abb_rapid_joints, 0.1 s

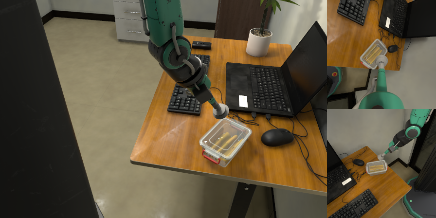R joints 95 45 36 89 0 -26 106, 11 -518 170, -6 -58 -81, -36 -75 56, 40. Torso joints 907. Camera -365 -88 636, 64 -42 -64, -55 -83 0
MoveAbsJ [95.2,45.3,36.3,88.7,0.4,-25.9,106.3], vmax, fine, tool0;
g_MoveTo 40.0;
Set_torso [907.0];

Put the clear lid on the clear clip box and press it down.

MoveAbsJ [95.1,42.4,41.2,93.3,0.6,-40.3,106.1], vmax, fine, tool0;
